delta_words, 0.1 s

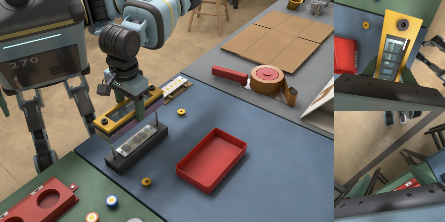R -514 558 632, 0 100 0, 91 0 40, 110. L -125 572 653, 0 100 1, -75 -1 66, 58. Base. Camera 715, -4 66 75, 100 5 0

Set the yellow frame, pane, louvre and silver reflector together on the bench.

R right 0 L left 15 up 3 away 19 tipaway 0 close 10 B500500500
